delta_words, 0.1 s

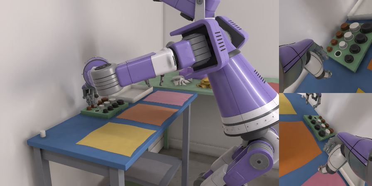R 79 361 1449, 0 100 0, -100 0 -5, 50, tips 15 15 124, 23 79 125, 6 79 125, -10 40 66. L -236 398 1224, 0 100 0, 58 0 -82, 35, tips 14 -21 125, 24 -72 125, 6 -72 125, -10 -40 66. Base. Camera 484, -1 27 96, 100 2 0

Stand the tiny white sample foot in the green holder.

R right 0 tipaway 0 open 1t500500500i500500500r500500500 L left 32 near 31 tipaway 0 close 1t500500500i500500500m500500500r500500500 B500500500
